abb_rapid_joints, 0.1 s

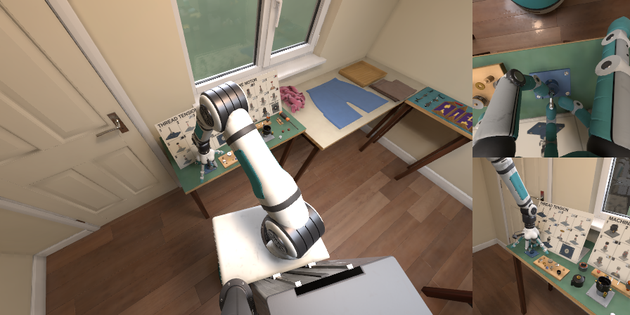R joints -23 52 100 0 29 -23, 551 208 41, 0 0 -100, 70 71 0, 24, tips 0 -20 132, 111 -36 131, 12 16 132, -12 16 133, -113 -37 129. Torso joints 772. Camera 11 171 906, 53 -14 -84, -24 -97 0
MoveAbsJ [-22.8,51.6,99.5,0.0,28.7,-22.7], vmax, fine, tool0;
g_MoveTo 23.7;
Set_thumb [0.0,-19.6,132.1];
Set_index [110.5,-36.0,131.3];
Set_middle [11.8,16.0,132.4];
Set_ring [-11.8,16.3,132.7];
Set_little [-112.5,-36.7,128.8];
Set_torso [772.5];

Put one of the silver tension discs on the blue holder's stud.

MoveAbsJ [-22.9,51.5,99.5,-0.1,28.8,-5.1], vmax, fine, tool0;
g_MoveTo 23.8;
Set_thumb [0.0,-19.0,132.2];
Set_index [113.5,-37.1,128.3];
Set_middle [11.9,15.3,132.6];
Set_ring [-11.6,16.2,132.7];
Set_little [-112.4,-36.9,129.0];
